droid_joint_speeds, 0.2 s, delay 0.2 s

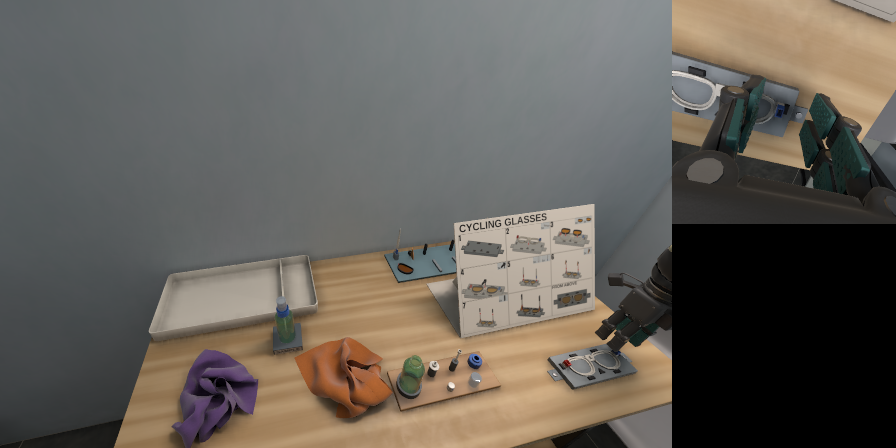R joints 137 19 -34 106 22 -30 -73, 589 -626 68, 0 0 -100, 29 -96 0, 48. Torso joints 613. Base. Camera 138 6 677, 81 7 -59, 9 -100 0

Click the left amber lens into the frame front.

[0.27, -0.26, -0.11, 0.03, -0.03, -0.33, 0.01, 0.57, 0.002, 0.000, 0.000, 0.00]
